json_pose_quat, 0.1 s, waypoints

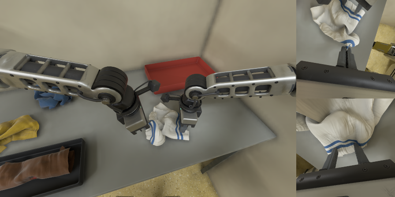R 384 -140 25, -1 -1 -100, 99 -11 -1, 45. L 331 8 112, 9 -33 -94, -96 -29 1, 2. Base. Head 0 49. Camera 118 0 487, 66 0 -75, 0 -100 0
{"right": {"position": [0.384, -0.140, 0.025], "rotation": [0.001, -0.744, -0.668, 0.005], "gripper": 0.045}, "left": {"position": [0.331, 0.008, 0.112], "rotation": [0.107, 0.792, -0.586, 0.136], "gripper": 0.002}, "base": [0.000, 0.000, 0.000], "head": [-0.001, 0.850]}

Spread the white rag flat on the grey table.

{"right": {"position": [0.385, -0.134, 0.013], "rotation": [0.004, -0.737, -0.676, 0.006], "gripper": 0.043}, "left": {"rotation": [0.108, 0.791, -0.586, 0.136], "gripper": 0.000}, "head": [-0.001, 0.853]}
